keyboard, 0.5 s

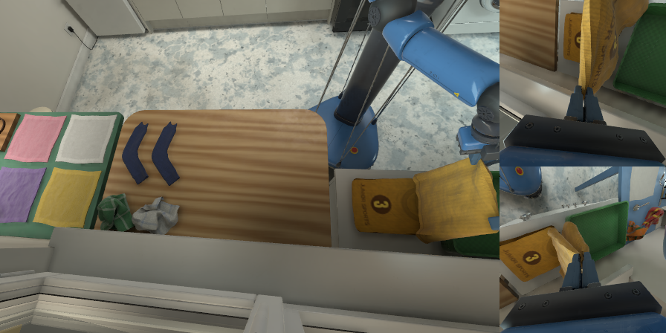R 504 587 199, 43 89 -16, 90 -44 -7, 8. L 501 587 39, -38 92 -4, 92 37 -7, 8. Base. Camera 1028, -11 94 32, 99 12 0

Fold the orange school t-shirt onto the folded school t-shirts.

R> d2 f10 s1 x1 L> d2 f10 s1
